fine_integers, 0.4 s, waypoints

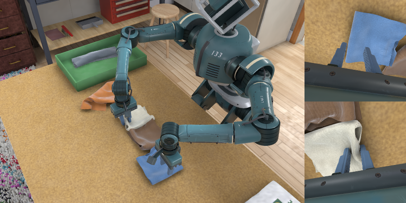R 510 -52 15, -6 0 -100, 100 0 -6, 23. L 500 281 61, 0 -4 -100, 0 -100 4, 40. Base. Camera 871 787 999, -37 -62 -69, -86 51 1
50974,-5220,1458,-21961,-21917,696,2326,50041,28050,6082,31042,5,-65,4000,0,0,0

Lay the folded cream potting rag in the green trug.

50752,-5242,1267,-21960,-21912,713,1794,50044,28022,6071,31043,4,-71,4000,1,12,3
